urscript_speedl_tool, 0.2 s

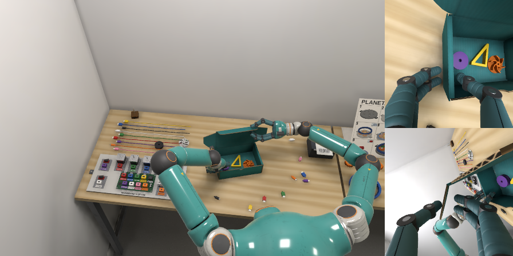R 247 1185 993, -100 8 5, 5 93 -36, 22, tips 0 -22 146, 12 18 147, -12 17 147. L 81 1349 895, 15 91 39, 98 -20 8, 28, tips 0 23 145, 12 -22 146, -12 -22 146. Base. Camera 1406, -3 76 65, 100 3 0

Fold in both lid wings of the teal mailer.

speedl(in_tool([0.024, -0.019, -0.113, -0.13, 0.00, 0.41]), a=5) # right
rq_move(186) # right
set_thumb([0.000, -0.020, -0.002]) # right
set_index([0.000, 0.030, 0.000]) # right
set_middle([0.000, 0.032, 0.001]) # right
speedl(in_tool([0.069, 0.014, -0.136, -0.06, -0.05, 0.23]), a=5) # left
rq_move(187) # left
set_thumb([0.000, 0.015, -0.001]) # left
set_index([0.000, -0.018, 0.000]) # left
set_middle([0.000, -0.012, 0.000]) # left
set_base([0.000, 0.000, 0.00])
